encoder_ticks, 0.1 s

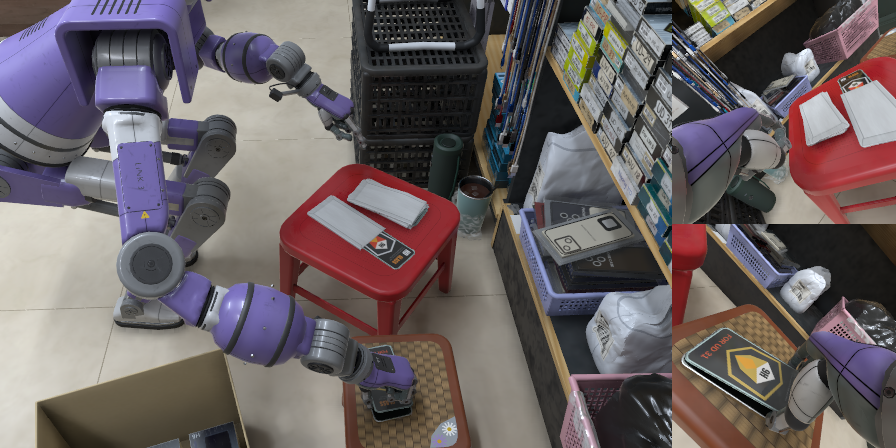R joints 48 54 -16 70 73 -27 -32, 553 -493 272, 7 -12 -99, 98 18 5, 37, tips 15 11 124, 15 82 125, 6 43 68, -10 42 60. L joints 37 32 -22 129 12 -58 17, 491 118 380, 16 -7 -98, -91 38 -18, 0, tips 32 -78 95, 29 -110 121, 5 -40 64, -10 -38 58. Torso joints 18. Camera 441 -1023 1265, 2 70 -71, 100 -4 -1
2591,2666,1869,2841,2876,1743,1689,37,15,11,124,15,82,125,6,43,68,-10,42,60,2464,2412,1793,3521,2190,1385,2237,0,32,-78,95,29,-110,121,5,-40,64,-10,-38,58,18

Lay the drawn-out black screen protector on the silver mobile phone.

2596,2661,1866,2833,2880,1744,1680,39,15,9,124,15,84,125,6,43,69,-10,42,60,2465,2411,1793,3521,2190,1385,2237,0,33,-78,95,29,-110,121,5,-41,64,-10,-38,58,18
